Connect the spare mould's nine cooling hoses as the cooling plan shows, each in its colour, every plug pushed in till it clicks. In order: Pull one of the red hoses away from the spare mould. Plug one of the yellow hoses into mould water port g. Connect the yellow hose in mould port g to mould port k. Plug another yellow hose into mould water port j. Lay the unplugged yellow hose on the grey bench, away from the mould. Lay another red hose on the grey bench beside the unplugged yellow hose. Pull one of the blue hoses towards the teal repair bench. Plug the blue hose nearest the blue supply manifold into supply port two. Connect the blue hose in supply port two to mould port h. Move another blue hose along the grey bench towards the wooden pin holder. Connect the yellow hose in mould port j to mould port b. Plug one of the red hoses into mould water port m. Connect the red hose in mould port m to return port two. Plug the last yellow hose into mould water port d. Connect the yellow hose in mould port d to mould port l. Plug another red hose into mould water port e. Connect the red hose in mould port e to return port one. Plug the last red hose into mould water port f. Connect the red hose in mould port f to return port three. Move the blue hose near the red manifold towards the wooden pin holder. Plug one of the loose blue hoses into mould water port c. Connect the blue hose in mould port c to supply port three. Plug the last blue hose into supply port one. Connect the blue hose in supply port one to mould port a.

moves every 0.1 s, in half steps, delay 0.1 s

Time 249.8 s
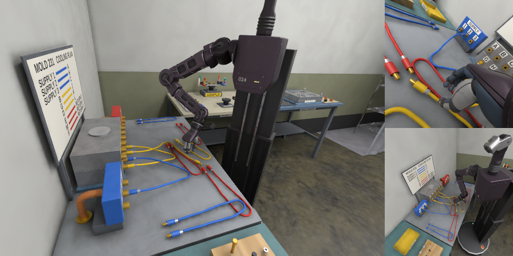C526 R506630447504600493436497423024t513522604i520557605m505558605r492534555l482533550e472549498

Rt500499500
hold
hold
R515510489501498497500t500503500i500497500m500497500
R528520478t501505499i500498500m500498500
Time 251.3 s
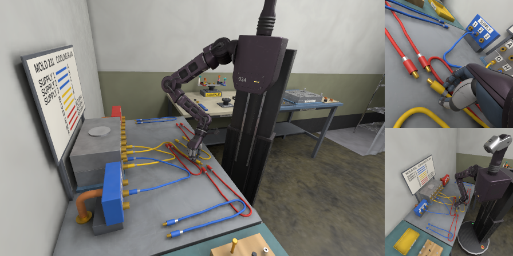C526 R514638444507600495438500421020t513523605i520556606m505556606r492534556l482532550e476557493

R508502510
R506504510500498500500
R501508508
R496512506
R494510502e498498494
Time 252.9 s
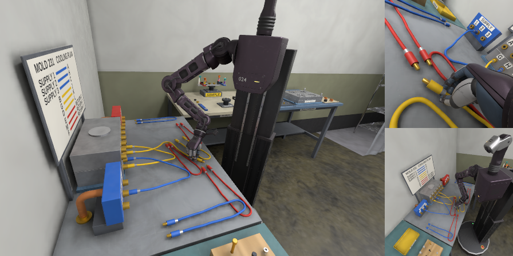C526 R513640447507600495440500420009t513528605i521548606m505549605r492534556l482532550e476556494

Rm500496500
Rm500496501
Rt500501500m500496500
Ri500501500m500495500
Rm500495500
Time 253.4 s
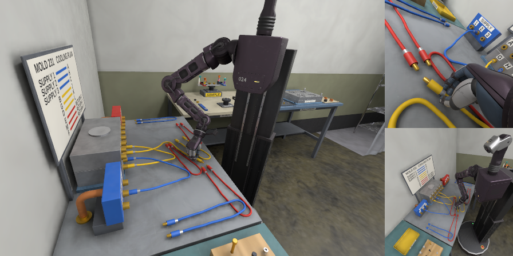C526 R513640446507600494440500420009t513526605i520549605m506545605r492534556l482532550e476556494

Rm500495500
Rm500495500
Rt500508498i499499500m499497499r500500499
Rt501518494i499494498m499494496r500500498l501501498
Rt503526490i498490496m498490494r500500497
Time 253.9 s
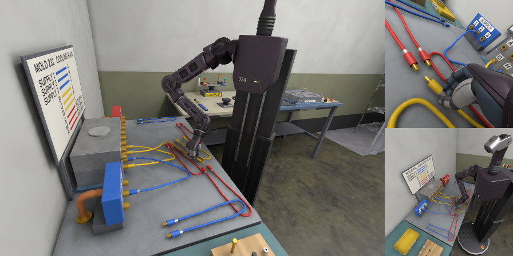C526 R512640446507600494440500420010t513524605i520550605m506542606r492534556l482532550e476556494

R501504502t503527489i498489496m498488493
Ri498492497r500500498l500500498
R502502499m497488494r500500498
R501500497502502499500r500500498l500500498
R497490493510506492500i499492497r500500498l500500498
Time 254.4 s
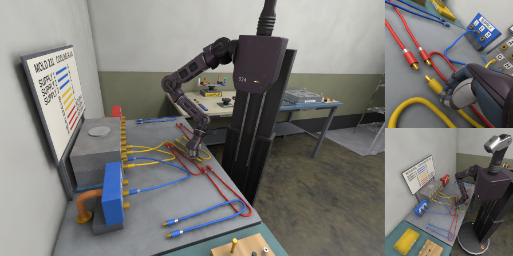C526 R513640447507600495440500420006t513526605i519546604m506543605r492534552l482533547e476556494

R492476486519512483500r500500498
R484460476530520474500t501520493i500495498m497490495r500500498l500501498
R476450469537530469500t501514496i500498499m497493497r500500498
R463442459533540471500t501516496i500497499m498492497r500501498l500501498e465446469
R451438455524548479500t502518495i499496499m499491496e471448471
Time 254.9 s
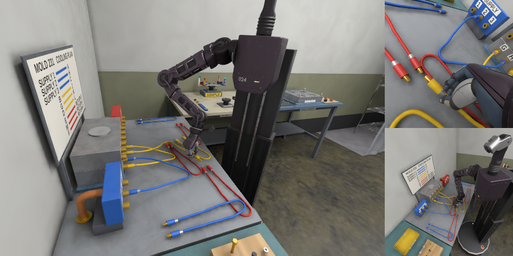C526 R509633443524596512431526432006t512526605i520546604m506544605r492534549l482534544e470549490

R442438450517556489500t502521493i499495498m499490495l500501499
R436444451514558496500t502524491i498492497m498488494r500501499
R434454456509558501500t503526490i498491497m498486493
R433462459507560501500t503528488i498490496m498485492e488472477
R433470465505562502500t503521493i499494498m500488495r499501499e486464471
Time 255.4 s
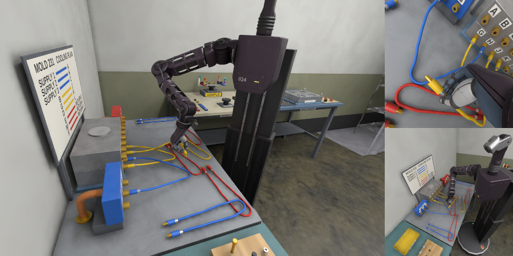C526 R494618431540591509412541477006t512527605i519546604m505544606r492535547l482535543e465539485

R434480471504560500500t502515495i500497499m500491496e486458467
R433488480503562501500t501516495m498491496e490466476
R434494486502562504500t501518494i500495498m497490495e495480487
R438498496503560507500t501517495i499496499e498488484
R443498498506560510500e496482476
